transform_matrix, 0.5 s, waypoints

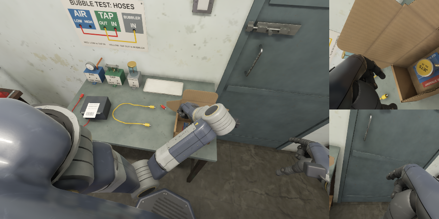R 390 -241 253, 24 25 -94, 96 -16 21, 72, tips 15 -12 123, 15 105 124, 6 43 74, -10 40 66, -21 39 59. L 424 93 158, -16 30 -94, -89 -46 1, 35, tips 15 -12 124, 15 -81 126, 7 -43 74, -10 -40 66, -21 -39 59. Base. Head 26 55. Camera 96 31 706, 52 25 -82, 44 -90 0
right matrix: 0.103 0.964 0.243 0.390 0.954 -0.165 0.250 -0.241 0.281 0.207 -0.937 0.253; gripper: 0.072; thumb: 0.015 -0.012 0.123; index: 0.015 0.105 0.124; middle: 0.006 0.043 0.074; ring: -0.010 0.040 0.066; little: -0.021 0.039 0.059
left matrix: 0.428 -0.889 -0.161 0.424 -0.837 -0.457 0.302 0.093 -0.342 0.005 -0.940 0.158; gripper: 0.035; thumb: 0.015 -0.012 0.124; index: 0.015 -0.081 0.126; middle: 0.007 -0.043 0.074; ring: -0.010 -0.040 0.066; little: -0.021 -0.039 0.059
base: 0.000 0.000 0.000
head: 0.452 0.958

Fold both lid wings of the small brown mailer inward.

right matrix: 0.102 0.964 0.244 0.391 0.954 -0.164 0.250 -0.243 0.281 0.207 -0.937 0.253; index: 0.015 0.106 0.124; little: -0.021 0.039 0.060
left matrix: 0.416 -0.896 -0.156 0.425 -0.842 -0.444 0.306 0.092 -0.343 0.004 -0.939 0.157; thumb: 0.015 -0.013 0.124
base: 0.007 -0.072 0.249
head: 0.446 0.948
